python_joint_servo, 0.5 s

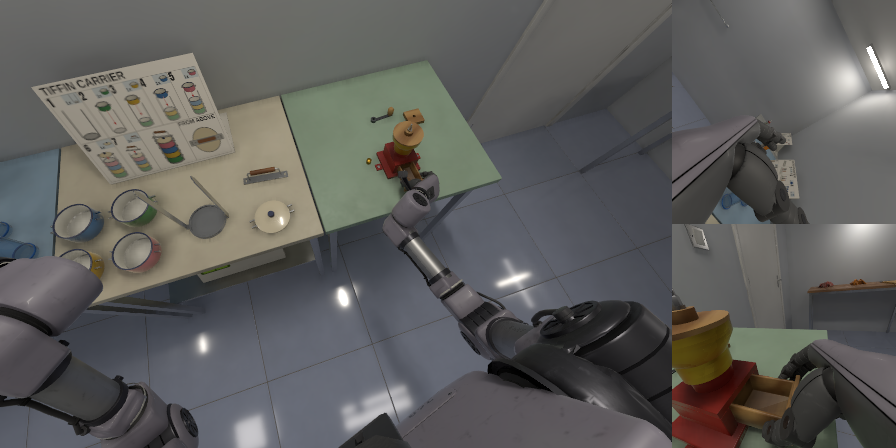R joints -7 13 92 -40 -67 133, 446 -479 40, 63 -19 -76, -26 -97 3, 47, tips 16 11 124, 23 73 125, 5 74 125, -11 40 67, -27 38 60. L joints 25 16 128 138 79 -55, 587 379 483, 97 21 9, 20 -98 9, 96, tips 15 12 123, 26 -105 124, 5 -106 125, -16 -106 122, -40 -102 103. Torso joints 547. Base. Camera 207 -30 784, 31 -19 -93, -54 -84 0
right.servo_j([-0.119, 0.218, 1.603, -0.705, -1.168, 2.320])
right.gripper.move(0.047)
right.move_thumb(0.016, 0.011, 0.124)
right.move_index(0.023, 0.073, 0.125)
right.move_middle(0.005, 0.074, 0.125)
right.move_ring(-0.011, 0.040, 0.067)
right.move_little(-0.027, 0.038, 0.060)
left.servo_j([0.440, 0.278, 2.235, 2.415, 1.377, -0.961])
left.gripper.move(0.096)
left.move_thumb(0.015, 0.012, 0.123)
left.move_index(0.026, -0.105, 0.124)
left.move_middle(0.005, -0.106, 0.125)
left.move_ring(-0.016, -0.106, 0.122)
left.move_little(-0.040, -0.102, 0.103)
torso.move(0.547)
base.move(0.000, 0.000, 0.000)

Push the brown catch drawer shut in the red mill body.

right.servo_j([-0.070, 0.207, 1.558, -0.715, -1.179, 2.319])
right.gripper.move(0.032)
right.move_thumb(0.018, 0.030, 0.123)
right.move_index(0.022, 0.060, 0.122)
right.move_middle(0.005, 0.066, 0.123)
right.move_ring(-0.011, 0.040, 0.066)
left.servo_j([0.440, 0.278, 2.234, 2.416, 1.377, -0.961])
